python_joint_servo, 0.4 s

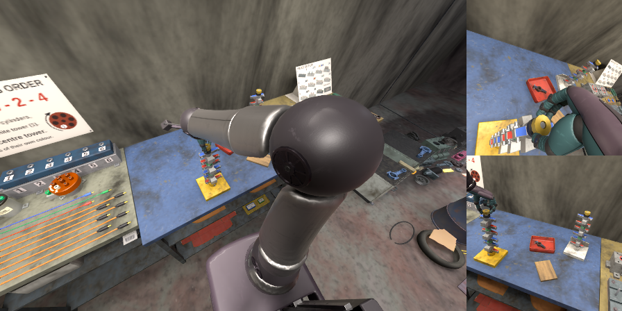R joints -5 6 13 110 -40 42 67, 505 72 1153, -1 0 -100, 91 -42 -1, 24, tips 16 27 124, 25 65 126, 7 67 125, -10 42 56, -22 42 51. Torso joints 754. Base. Head -19 48. Camera 16 128 1638, 63 -22 -75, -33 -94 0
arm.servo_j([-0.095, 0.109, 0.219, 1.925, -0.690, 0.728, 1.175])
arm.gripper.move(0.024)
arm.move_thumb(0.016, 0.027, 0.124)
arm.move_index(0.025, 0.065, 0.126)
arm.move_middle(0.007, 0.067, 0.125)
arm.move_ring(-0.010, 0.042, 0.056)
arm.move_little(-0.022, 0.042, 0.051)
torso.move(0.754)
base.move(0.000, 0.000, 0.000)
head.move(-0.340, 0.843)

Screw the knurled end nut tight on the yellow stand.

arm.servo_j([-0.326, 0.370, 0.108, 1.599, -0.668, 1.416, 2.022])
arm.gripper.move(0.009)
arm.move_thumb(0.017, 0.048, 0.117)
arm.move_index(0.023, 0.054, 0.122)
arm.move_middle(0.006, 0.055, 0.121)
arm.move_ring(-0.011, 0.043, 0.056)
arm.move_little(-0.021, 0.042, 0.051)
head.move(-0.338, 0.843)
